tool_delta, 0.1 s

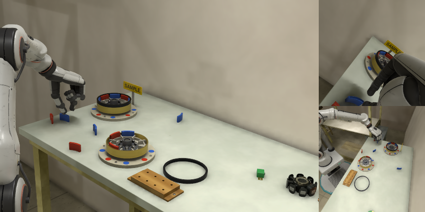R -323 633 1525, 5 100 5, 67 -7 74, 4, tips 21 48 176, 22 85 178, 9 62 105, -14 57 93, -31 55 84. Base. Camera 1544, 1 37 93, 100 -4 0

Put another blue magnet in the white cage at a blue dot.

R500499504500501500501t500500500i500500500m500500500r500500499l500500500 B500500500
